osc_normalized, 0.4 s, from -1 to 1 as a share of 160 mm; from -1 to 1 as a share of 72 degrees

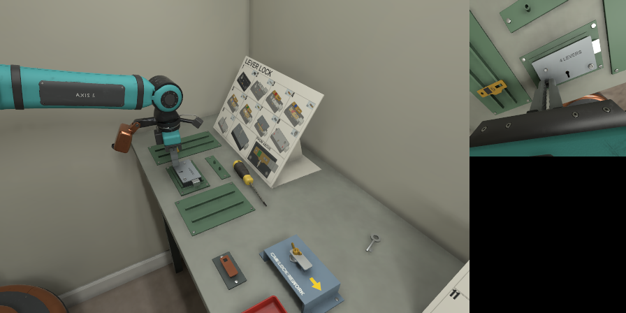R 696 -287 44, 0 0 -100, -64 -77 0, 7. Camera 189 -865 574, 68 47 -57, 56 -83 -2

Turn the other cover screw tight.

[0.000, 0.000, 0.000, -0.001, 0.002, -0.645, 1.00]
